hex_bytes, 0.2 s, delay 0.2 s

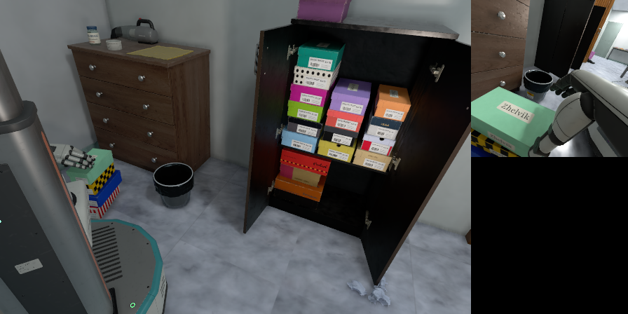R -828 850 1181, 27 88 38, 96 -26 -7, 136, tips 21 -18 174, 30 151 176, 6 151 177, -18 151 172, -40 149 145. Base. Camera 1227, 2 55 83, 100 -4 0

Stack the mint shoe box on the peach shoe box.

7E77EA82F7EE7F5825000800800800800800800800800800800800800800800800800800800
